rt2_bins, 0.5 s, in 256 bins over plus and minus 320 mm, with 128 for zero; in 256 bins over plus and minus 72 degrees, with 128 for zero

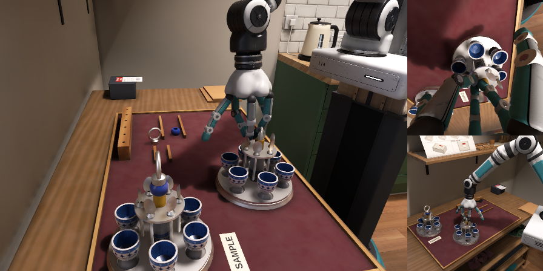R 564 121 143, -3 15 -99, -16 97 15, 4, tips 0 -9 146, 101 -33 138, 7 8 147, -7 8 148, -101 -33 138. Base. Camera 937 601 431, -42 -79 -45, -89 45 4

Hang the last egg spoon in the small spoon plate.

0 128 128 128 128 128 128 242 128 127 128 128 128 128 129 129 128 127 129 128 128 128 128 128 128 128
